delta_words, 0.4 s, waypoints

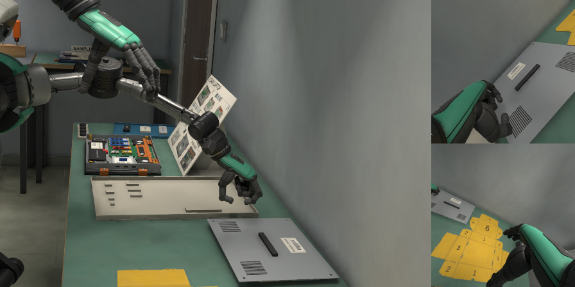R -148 216 1038, 0 100 0, 100 0 -6, 96, tips 15 -12 123, 21 106 124, 4 106 125, -13 107 122, -28 104 102. L 105 580 1482, 0 100 -1, -100 0 3, 14, tips 17 -26 107, 17 -68 107, 6 -43 74, -10 -40 66, -22 -39 60. Base. Camera 658, 2 27 96, 100 -8 0

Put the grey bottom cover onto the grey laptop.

R right 0 tipaway 0 L right 63 down 18 near 77 tipaway 1 ccw 12 close 1t500500500i500500500m500500499r500500500l500500500 B500500500
